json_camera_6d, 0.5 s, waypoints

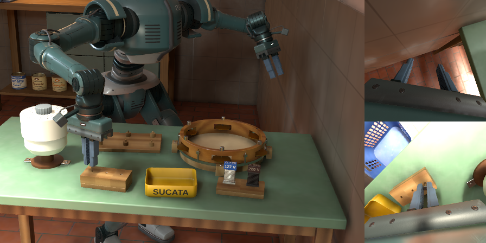R -235 100 1261, -4 93 36, -86 -21 47, 10. L 351 -180 1831, 35 93 5, -58 26 -77, 55. Base. Camera 612, 3 -93 -35
{"right": {"position": [-0.235, 0.100, 1.261], "rotation": [-0.513, 0.289, -0.808, -0.857, -0.212, 0.469], "gripper": 0.010}, "left": {"position": [0.351, -0.180, 1.831], "rotation": [0.733, -0.241, -0.636, -0.582, 0.261, -0.770], "gripper": 0.055}, "base": [0.000, 0.000, 0.000]}

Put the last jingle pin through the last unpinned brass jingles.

{"right": {"position": [-0.209, 0.043, 1.253], "rotation": [-0.514, 0.288, -0.808, -0.857, -0.211, 0.470], "gripper": 0.000}, "left": {"position": [0.351, -0.180, 1.831], "rotation": [0.733, -0.240, -0.636, -0.582, 0.261, -0.770], "gripper": 0.055}, "base": [0.000, 0.000, 0.000]}
